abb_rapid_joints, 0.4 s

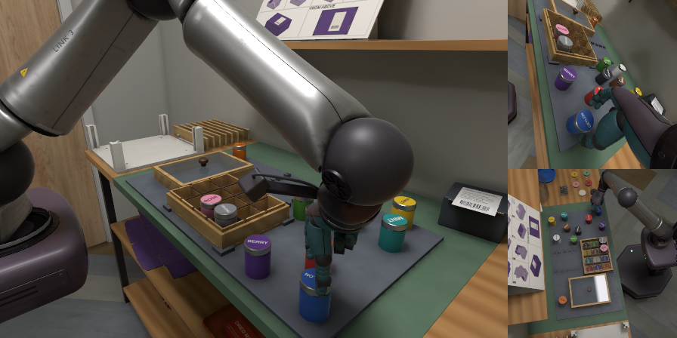R joints 25 48 -47 90 -113 -85 43, 401 -320 91, 0 0 -100, 70 71 0, 61, tips 15 9 124, 23 85 125, 6 85 125, -10 40 66, -21 39 59. Torso joints 603. Base. Camera 93 -549 394, 59 72 -37, 77 -64 -1
MoveAbsJ [25.3,47.5,-46.9,90.0,-113.2,-85.2,42.8], vmax, fine, tool0;
g_MoveTo 61.3;
Set_thumb [15.1,8.8,124.3];
Set_index [23.5,85.5,125.5];
Set_middle [6.2,84.6,125.0];
Set_ring [-9.6,40.3,65.9];
Set_little [-20.9,38.6,59.2];
Set_torso [603.4];
Set_base [0.0,0.0,0.0];

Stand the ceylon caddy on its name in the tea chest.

MoveAbsJ [26.2,49.9,-45.6,90.2,-111.7,-84.1,41.0], vmax, fine, tool0;
g_MoveTo 48.4;
Set_thumb [15.2,15.2,124.4];
Set_index [23.5,77.8,125.5];
Set_middle [6.2,77.2,125.0];
Set_ring [-9.6,40.4,66.1];
Set_little [-21.5,38.8,58.5];
Set_base [0.0,-0.1,0.0];
